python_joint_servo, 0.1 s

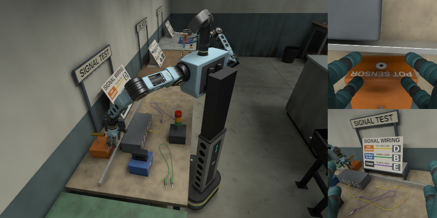R joints -4 60 44 100 -43 90 -128, 397 -366 543, 37 91 -16, 89 -40 -21, 112, tips 19 -66 131, 19 66 131, -19 66 131, -19 -66 131. L joints 37 105 -87 96 97 -35 -60, 259 601 111, 10 7 -99, -64 77 0, 53, tips 19 36 131, 19 -34 131, -19 -34 131, -19 34 131. Torso joints 893. Base. Camera -585 911 973, 60 -54 -59, -68 -73 -3
right.servo_j([-0.066, 1.047, 0.764, 1.744, -0.748, 1.571, -2.237])
right.gripper.move(0.112)
right.move_thumb(0.019, -0.066, 0.131)
right.move_index(0.019, 0.066, 0.131)
right.move_middle(-0.019, 0.066, 0.131)
right.move_ring(-0.019, -0.066, 0.131)
left.servo_j([0.641, 1.829, -1.513, 1.669, 1.685, -0.604, -1.049])
left.gripper.move(0.053)
left.move_thumb(0.019, 0.036, 0.131)
left.move_index(0.019, -0.034, 0.131)
left.move_middle(-0.019, -0.034, 0.131)
left.move_ring(-0.019, 0.034, 0.131)
torso.move(0.893)
base.move(0.000, 0.000, 0.000)

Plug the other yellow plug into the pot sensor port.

left.servo_j([0.618, 1.760, -1.539, 1.619, 1.662, -0.554, -1.023])
left.gripper.move(0.062)
left.move_thumb(0.019, 0.039, 0.131)
left.move_index(0.019, -0.039, 0.131)
left.move_middle(-0.019, -0.039, 0.131)
left.move_ring(-0.019, 0.039, 0.131)
